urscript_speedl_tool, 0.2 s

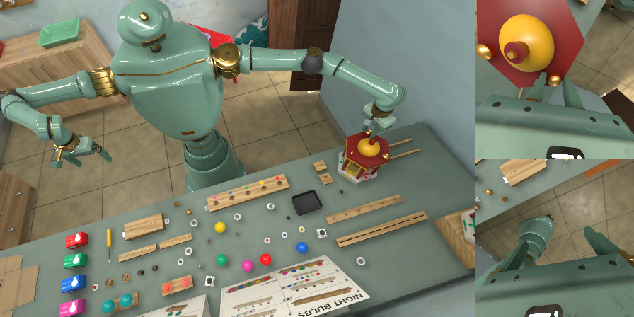R -633 733 455, 0 100 1, -99 0 -11, 110. L 444 863 599, 0 100 0, -46 1 89, 33. Base. Camera 1042, -10 86 50, 99 11 0

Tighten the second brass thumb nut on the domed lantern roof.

speedl(in_tool([0.000, 0.000, 0.000, 0.00, 0.00, 0.00]), a=5) # right
rq_move(0) # right
speedl(in_tool([0.001, -0.003, -0.003, 0.00, -0.02, -2.04]), a=5) # left
rq_move(179) # left
set_base([0.000, 0.000, 0.00])
